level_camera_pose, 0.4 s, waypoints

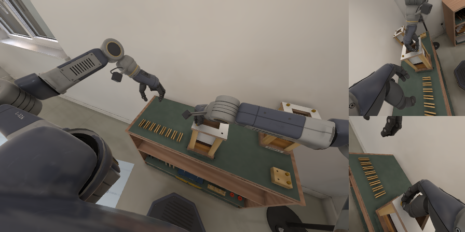R 115 447 339, 0 100 0, -12 0 99, 0, tips 15 42 123, 24 55 126, 6 57 125, -10 40 61, -21 40 55. L -102 368 422, 0 100 0, -100 0 -7, 50, tips 15 -14 125, 24 -79 126, 6 -79 125, -10 -40 66, -21 -39 59. Base. Camera 752, 0 76 65, 100 0 0
R529612335500600500488500599000t500500500i500500500m500500500r500500500l500500500 L474592355500600500400500493050t500500500i500500500m500500500r500500500l500500500 B500500500

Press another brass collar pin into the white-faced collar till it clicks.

R529616335500600500489500599000t501509497i498494497m500495498r500501498l500501499 L475592356500600500400500493051m500499500
